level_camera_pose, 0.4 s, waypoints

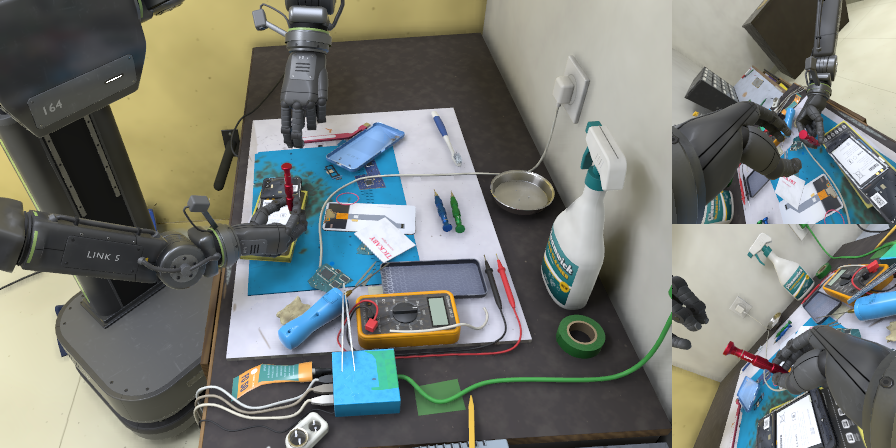R -105 614 686, 34 6 94, 91 23 -34, 7, tips 12 30 104, 22 48 106, 5 51 104, -9 36 47, -18 35 43. L -81 499 720, -4 100 2, 13 -2 99, 33, tips 13 -16 104, 20 -62 106, 5 -61 105, -8 -33 55, -18 -33 50. Camera 707, -3 69 72, 100 5 0
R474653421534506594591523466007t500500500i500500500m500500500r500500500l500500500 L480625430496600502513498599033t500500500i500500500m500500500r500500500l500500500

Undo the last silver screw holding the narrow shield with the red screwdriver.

R472653421531500595592524471000t502516493i496489496m500493497 L472626422494600504530498595032
